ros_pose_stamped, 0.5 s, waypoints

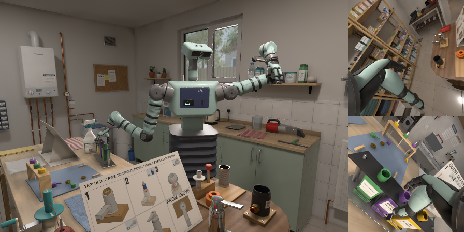R -92 -629 132, -3 -2 -100, 46 -89 0, 54, tips 13 6 105, 18 73 105, 3 72 105. L 317 366 561, 0 0 -100, -100 0 0, 81, tips 13 10 103, 18 -89 104, 3 -90 105. Base. Camera 1360 -246 571, -98 9 -17, 9 100 -1
right_pose: {position: {x: -0.0924, y: -0.6287, z: 0.1324}, orientation: {x: 0.971, y: 0.239, z: -0.019, w: 0.005}}
right_gripper: {position: 0.0543}
right_thumb: {thumb_x: 0.0127, thumb_y: 0.0058, thumb_z: 0.1047}
right_index: {index_x: 0.0178, index_y: 0.0730, index_z: 0.1054}
right_middle: {middle_x: 0.0035, middle_y: 0.0725, middle_z: 0.1052}
left_pose: {position: {x: 0.3171, y: 0.3663, z: 0.5611}, orientation: {x: -0.707, y: 0.707, z: -0.001, w: 0.001}}
left_gripper: {position: 0.0806}
left_thumb: {thumb_x: 0.0127, thumb_y: 0.0103, thumb_z: 0.1033}
left_index: {index_x: 0.0178, index_y: -0.0890, index_z: 0.1043}
left_middle: {middle_x: 0.0034, middle_y: -0.0895, middle_z: 0.1052}
base: {forward: 0.0000, left: 0.0000, turn_left: 0.000}

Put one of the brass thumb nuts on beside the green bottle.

right_pose: {position: {x: -0.0335, y: -0.6439, z: 0.1724}, orientation: {x: 0.971, y: 0.239, z: -0.013, w: 0.006}}
right_gripper: {position: 0.0541}
right_thumb: {thumb_x: 0.0128, thumb_y: 0.0065, thumb_z: 0.1046}
right_index: {index_x: 0.0178, index_y: 0.0728, index_z: 0.1054}
right_middle: {middle_x: 0.0036, middle_y: 0.0719, middle_z: 0.1052}
left_pose: {position: {x: 0.3171, y: 0.3663, z: 0.5611}, orientation: {x: -0.707, y: 0.707, z: 0.000, w: -0.002}}
